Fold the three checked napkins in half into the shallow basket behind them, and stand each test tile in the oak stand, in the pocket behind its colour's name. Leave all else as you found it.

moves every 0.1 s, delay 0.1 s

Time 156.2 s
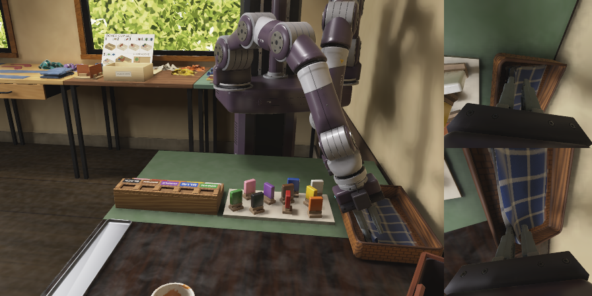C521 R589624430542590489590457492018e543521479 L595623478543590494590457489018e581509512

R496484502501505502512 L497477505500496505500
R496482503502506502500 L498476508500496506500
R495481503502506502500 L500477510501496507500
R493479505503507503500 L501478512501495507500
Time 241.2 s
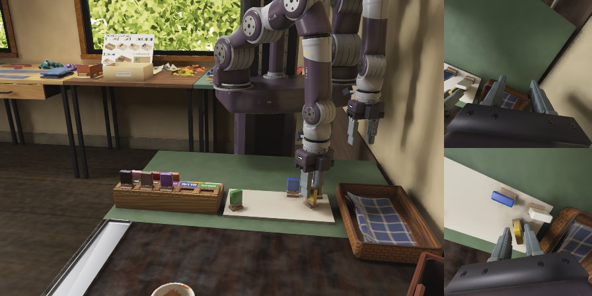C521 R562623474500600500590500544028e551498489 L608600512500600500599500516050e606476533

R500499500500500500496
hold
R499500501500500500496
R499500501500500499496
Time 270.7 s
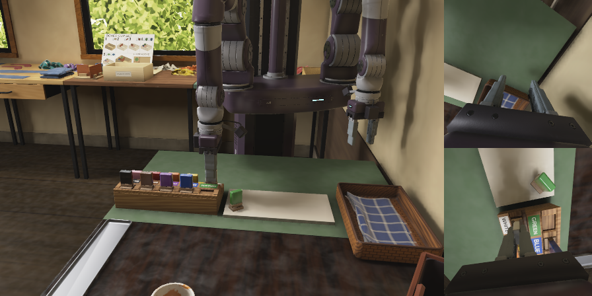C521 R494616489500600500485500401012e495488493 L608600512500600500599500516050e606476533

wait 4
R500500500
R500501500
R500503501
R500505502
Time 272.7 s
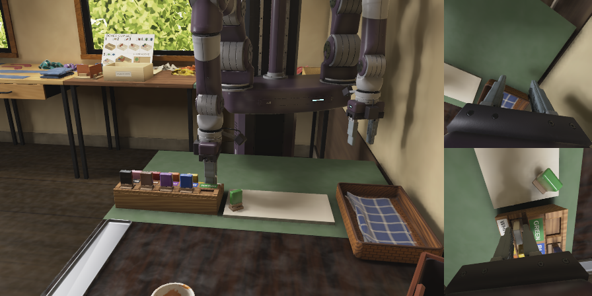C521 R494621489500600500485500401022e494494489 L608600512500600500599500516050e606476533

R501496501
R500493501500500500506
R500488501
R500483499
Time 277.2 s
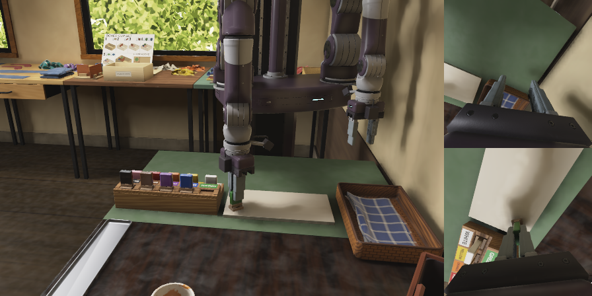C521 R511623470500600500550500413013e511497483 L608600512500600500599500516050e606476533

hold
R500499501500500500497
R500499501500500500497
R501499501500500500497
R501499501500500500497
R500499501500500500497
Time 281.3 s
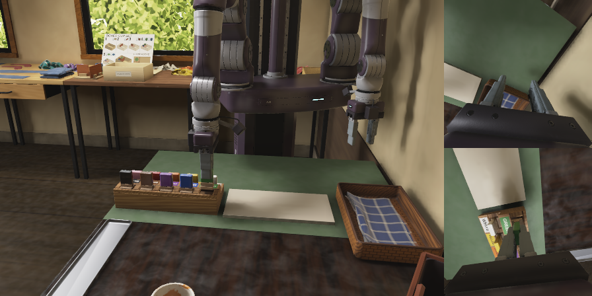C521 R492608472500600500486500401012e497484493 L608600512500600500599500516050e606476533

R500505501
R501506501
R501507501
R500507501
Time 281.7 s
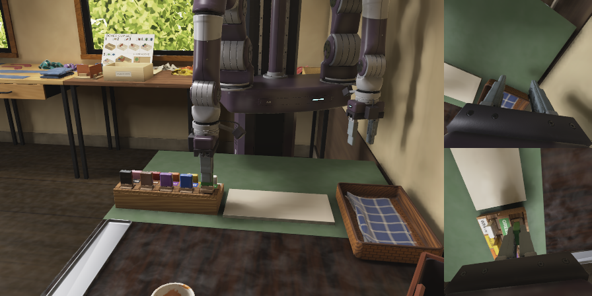C521 R492611472500600500486500401012e497486491 L608600512500600500599500516050e606476533

R500506501
R501504501
R501501501
hold
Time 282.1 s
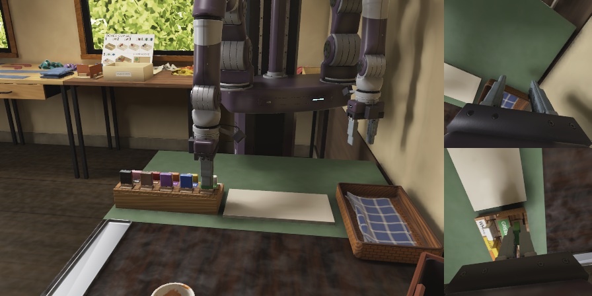C521 R492613472500600500486500401012e496488490 L608600512500600500599500516050e606476533

hold
R500501501500500500510
R500500501
hold
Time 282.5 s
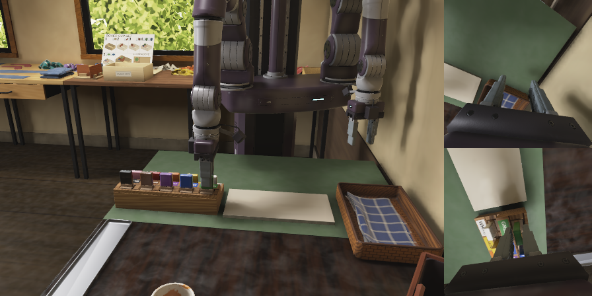C521 R492613472500600500486500401022e496488490 L608600512500600500599500516050e606476533

R501497501
R501493501
R501488501499500500540
R501480502499500500540
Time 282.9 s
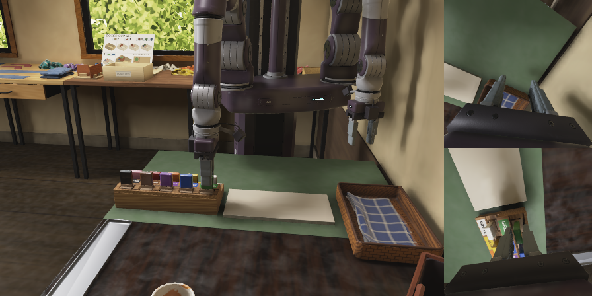C521 R492612472500600500486500401037e496488490 L608600512500600500599500516050e606476533

R503474503500501500540
R507470503500501500532
R511470505
R515473508
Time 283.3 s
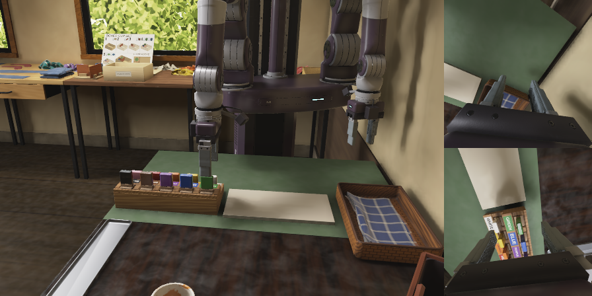C521 R493602473500600499485499401094e499479497 L608600512500600500599500516050e606476533

R519476510
R523479511
R525481511
R527484512
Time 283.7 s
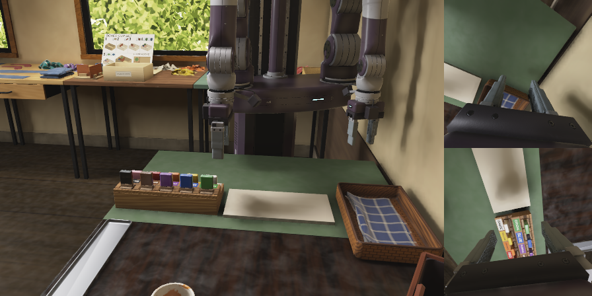C521 R501592476499600499485499401094e505471506 L608600512500600500599500516050e606476533

R528487513501499499500
R526489513
R523491511
R518494508
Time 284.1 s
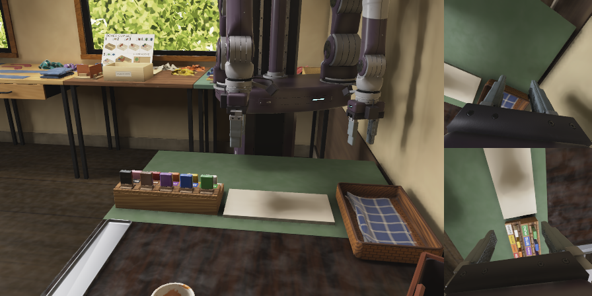C521 R512586481499600500486500401094e512466514 L608600512500600500599500516050e606476533

R512496506
hold
R502499502
hold
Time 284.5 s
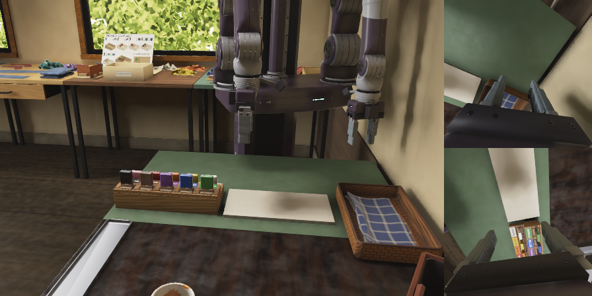C521 R517584484500600500486500401094e514465517 L608600512500600500599500516050e606476533

hold
hold
hold
hold
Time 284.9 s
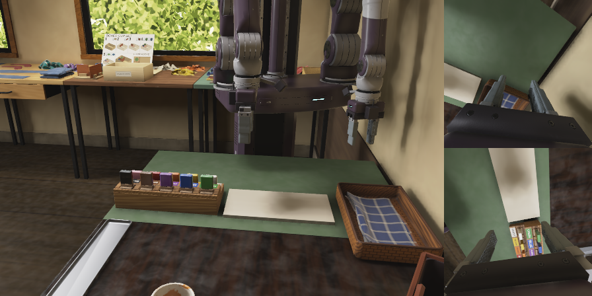C521 R517584484500600500486500401094e514465516 L608600512500600500599500516050e606476533

hold
hold
hold
hold
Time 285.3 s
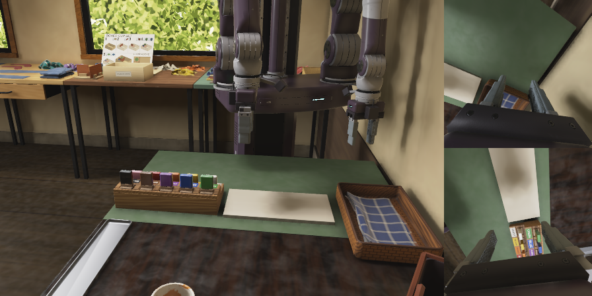C521 R517584484500600500486500401094e514465516 L608600512500600500599500516050e606476533

done
